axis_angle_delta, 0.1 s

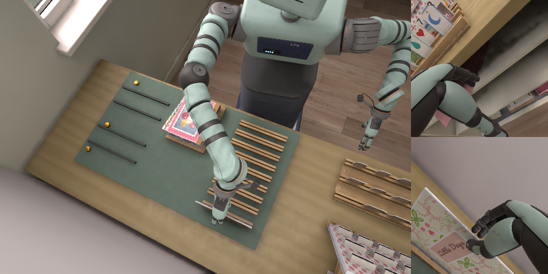R 745 -74 925, 2 0 -100, 98 -17 2, 13, tips 13 29 104, 18 53 105, 3 55 105. L 287 384 720, -1 0 -100, -100 0 1, 81, tips 13 10 103, 18 -89 104, 3 -90 105. Base. Camera 837 -8 1832, -34 -19 -92, -26 96 -10

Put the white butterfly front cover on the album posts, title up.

right position: -0.1 0.0 -1.2; rotation: 0.74 -0.67 0.02 0.3; gripper: 1.7; thumb: 0.0 -0.4 0.1; index: 0.0 0.1 0.0; middle: 0.0 0.0 0.0
left position: 0.0 0.0 0.0; rotation: -0.94 -0.34 0.00 0.1
base: 0.0 0.0 0.0
